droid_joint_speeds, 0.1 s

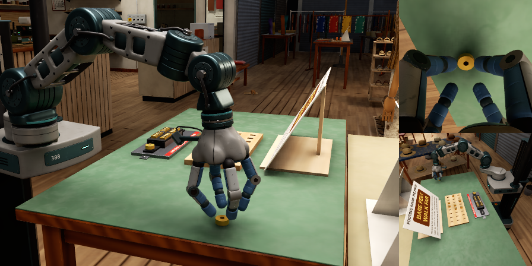R joints 33 -34 50 61 0 62 -44, 737 -80 44, 13 0 -99, 70 71 9, 41, tips 0 -30 157, 30 0 158, 0 30 158, -30 0 158. Torso joints 577. Base. Camera 1077 -753 400, -49 83 -27, 86 51 0

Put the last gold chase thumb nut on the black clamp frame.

[-0.31, 0.44, 0.30, -0.56, -0.10, 0.64, -0.03, 0.74, 0.000, 0.000, 0.000, 0.000, 0.000, 0.000, 0.000, 0.000, 0.000, 0.000, 0.000, 0.000, 0.000, 0.000, 0.000, 0.00]
